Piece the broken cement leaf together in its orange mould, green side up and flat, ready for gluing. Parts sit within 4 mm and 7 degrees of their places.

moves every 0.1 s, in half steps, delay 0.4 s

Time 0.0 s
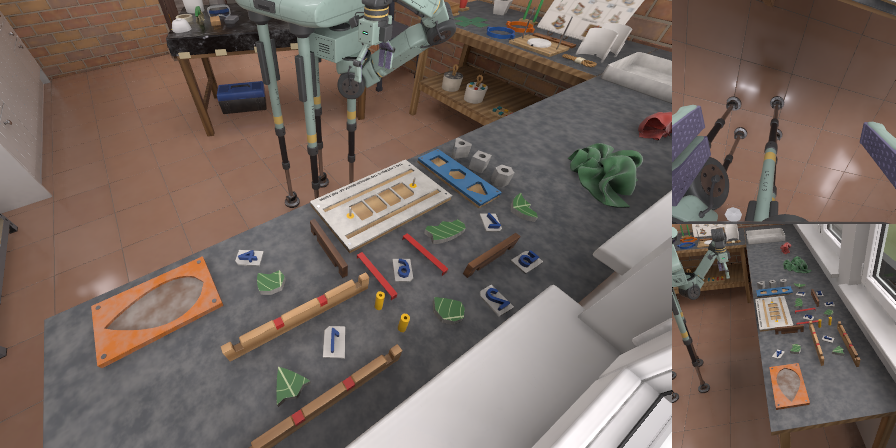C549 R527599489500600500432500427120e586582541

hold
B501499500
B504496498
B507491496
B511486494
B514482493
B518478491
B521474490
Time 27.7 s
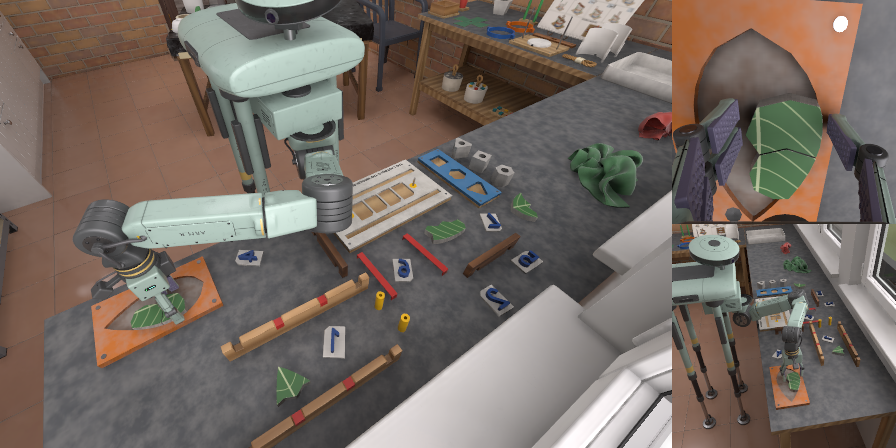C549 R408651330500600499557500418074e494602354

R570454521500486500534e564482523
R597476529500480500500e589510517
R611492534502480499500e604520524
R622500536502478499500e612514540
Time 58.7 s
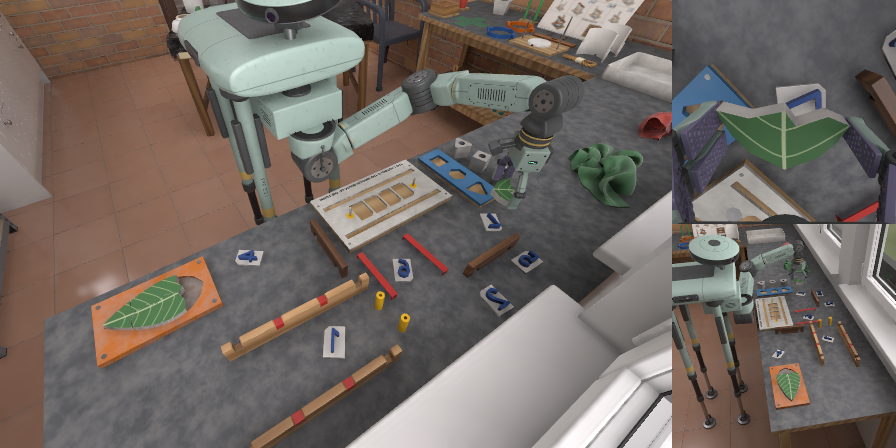C549 R604634393501600500482500402098e561603466

R376500464500544503500e504494485
R376500464500544503500e507494475
R376500464500542503500e510492463
R376500464500544503500e512490452
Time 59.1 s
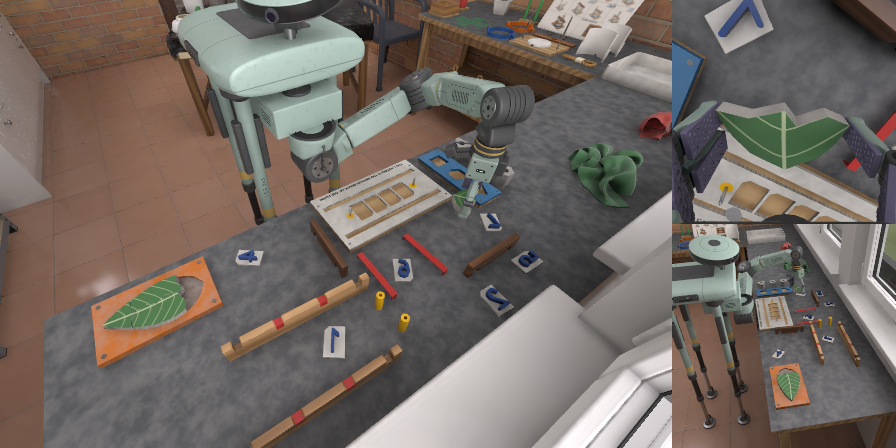C549 R577634386501600500451500413098e560604470

R374500465500544503500e512486445
R376500464500542503500e511484433
R374500462500544503500e507480421
R374500462500544503500e503476412
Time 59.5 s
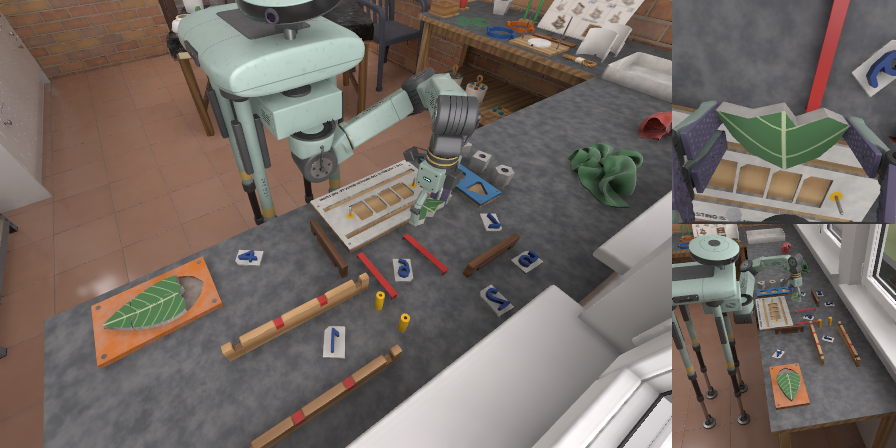C549 R550634378501600500426501433098e561602465

R376500464500542503500e496472405
R377500465500542503500e497490386
R373500463498544501500e495502366
R373500463498544501500e483508352
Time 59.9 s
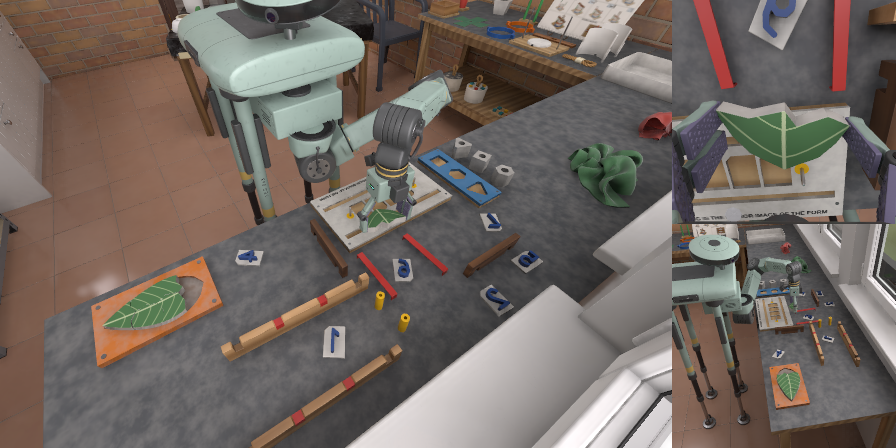C549 R526634372501600500410501456098e563597451

R374498465500544503500e468508353
R376498464500542503500e451502363
R377500463500542503500e437512358
R376500464500542503500e426510369
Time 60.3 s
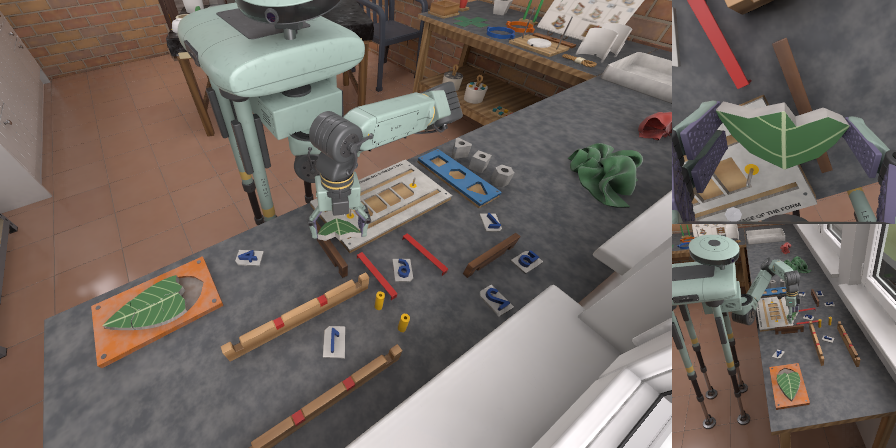C549 R499634364501600500401501487098e562594426

R377500465500542503500e413494393
R376498464498542501500
R376500464498542501500e396504407
R376502464498542501500e390528404
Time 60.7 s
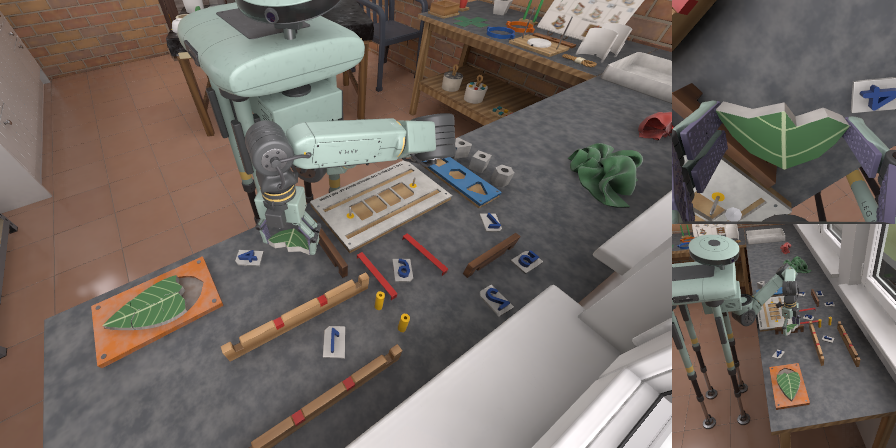C549 R469634356500600501403500524098e551595394

R377506463500542503500
R381512465500542503500
R395528470498540501500
R419542477498534501500
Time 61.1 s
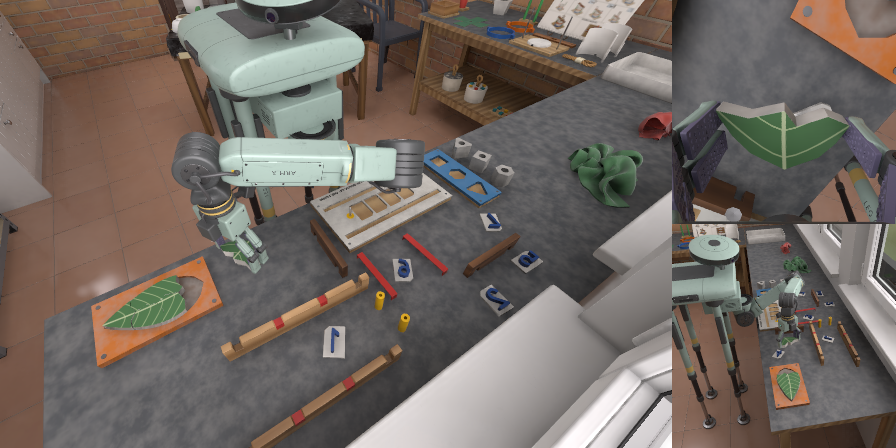C549 R445634349501600501413500550098e530594372

R447550484500522503500
R476548490500510503500
R492538496
R499522498
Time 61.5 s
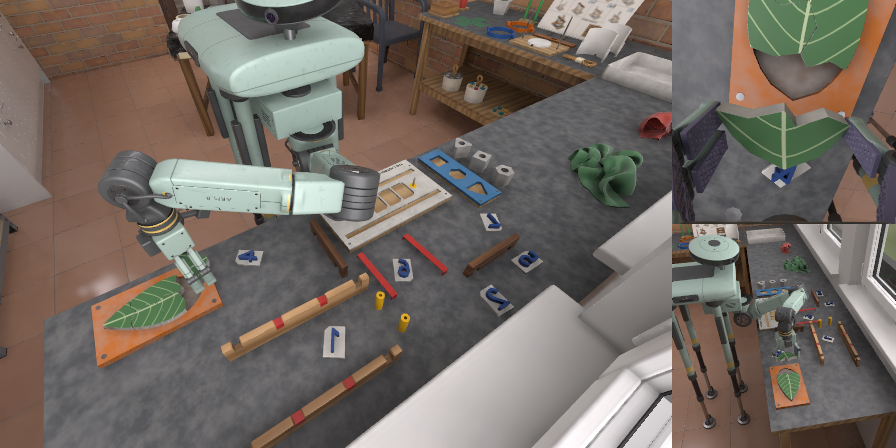C549 R418638342501600501436500577098e506599358

R500508500
hold
hold
hold
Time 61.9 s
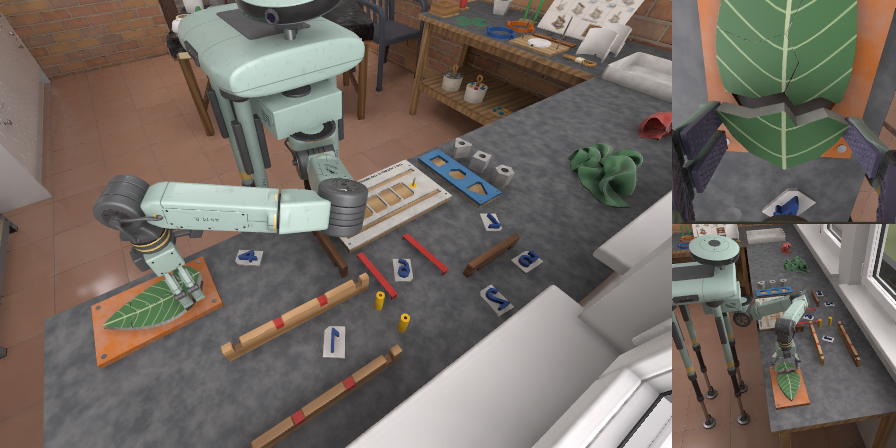C549 R413647340500600501442499581098e501604354

R500502497
R499504496
R499508496
R499508498497502500500
R500510500
R500510500500500500500
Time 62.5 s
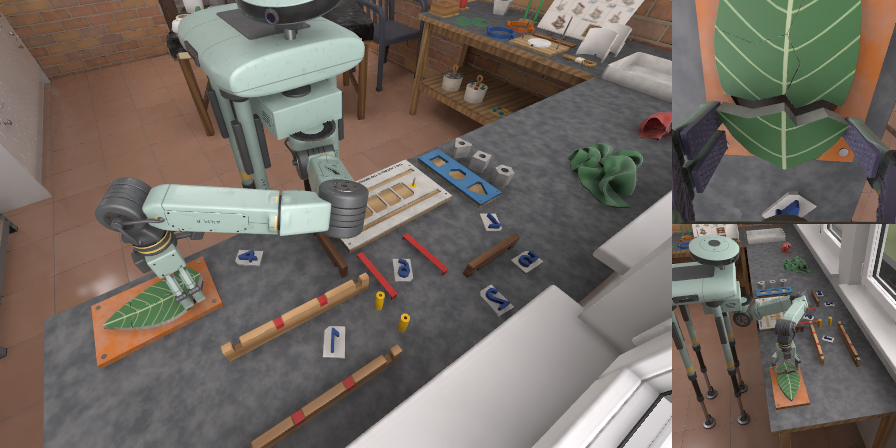C549 R413648340500600501442499581098e501605354

R500508500
R500504500
R496502501
R493502500
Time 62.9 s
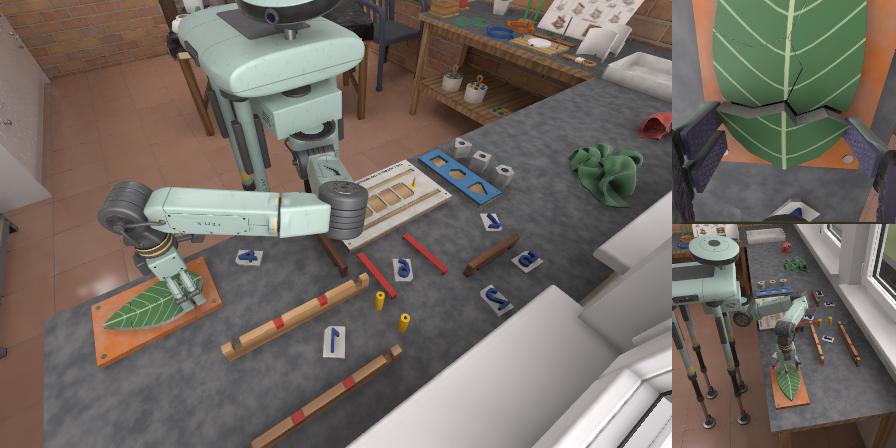C549 R413650340500600499442500582098e501606353

R493502500
R496504501
R500506500
R501508502
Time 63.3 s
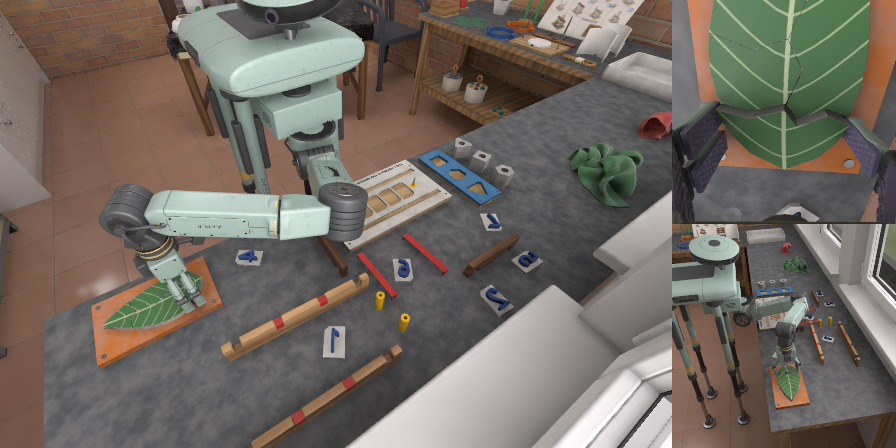C549 R412652340500600500442500581098e501607353

R500508500
R500508500
R500508500
R500510500
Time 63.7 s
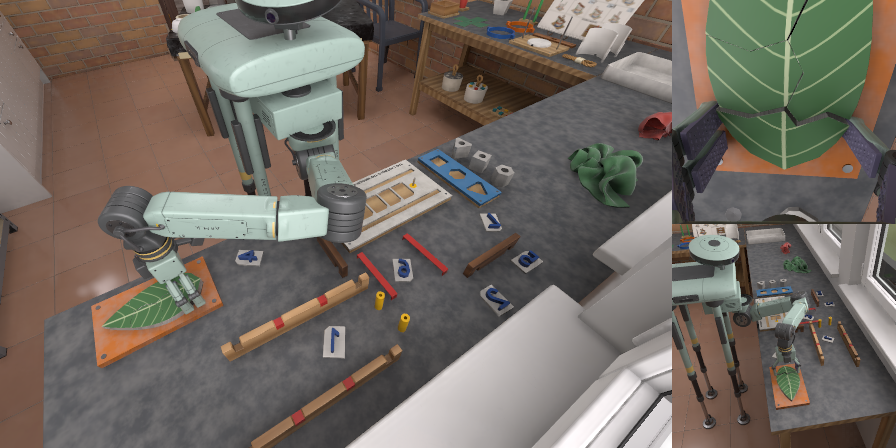C549 R412653340500600500442500581098e500607353

R500500500
hold
hold
hold
hold
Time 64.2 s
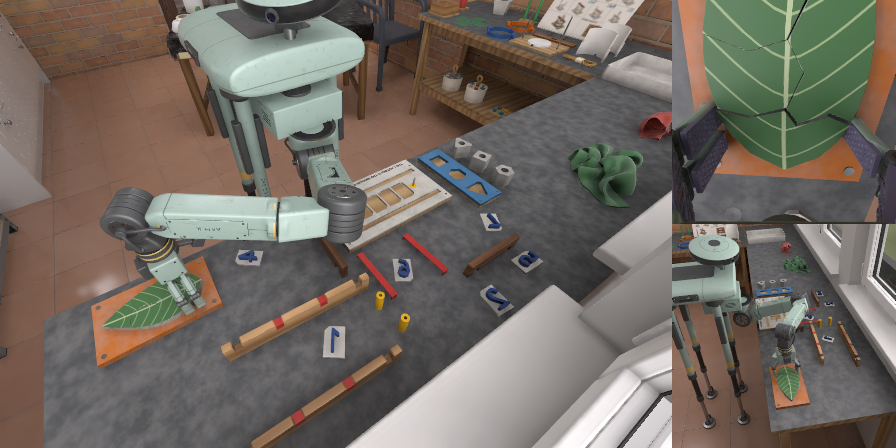C549 R412653340500600500442500581098e500608353

hold
R500500500500500500510
hold
hold
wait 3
